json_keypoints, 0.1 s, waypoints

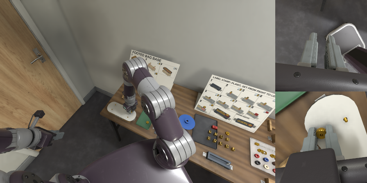R 434 -153 60, -1 0 -100, -33 94 1, 19. L 331 245 294, 30 -27 -92, -67 -74 -1, 18. Base. Head -23 53. Camera 11 -28 882, 56 -24 -80, -39 -92 0
{"right": {"points": [434.7, -152.9, 179.6, 440.1, -170.9, 59.5, 427.3, -134.2, 59.7]}, "left": {"points": [295.3, 277.3, 403.7, 318.6, 231.5, 293.6, 344.2, 259.5, 293.9]}, "base": [0.0, 0.0, 0.000], "head": [-0.398, 0.921]}

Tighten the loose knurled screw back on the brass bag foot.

{"right": {"points": [435.5, -152.8, 179.8, 448.9, -172.4, 59.7, 419.8, -133.1, 60.0]}, "left": {"points": [294.9, 277.0, 403.5, 318.8, 230.7, 293.8, 344.2, 259.0, 294.0]}, "base": [0.0, 0.7, 0.001], "head": [-0.391, 0.920]}
